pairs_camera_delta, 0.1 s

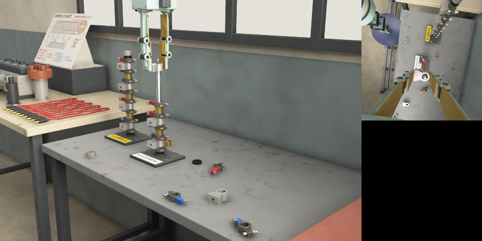R -81 -186 1416, 0 97 25, 74 -17 65, 52. Camera 1227, -1 -97 -26

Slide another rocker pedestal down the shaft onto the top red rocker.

position x=+0 y=+37 z=+10 rotation rx=+0.0 ry=+0.0 rz=-0.2 grip=-10
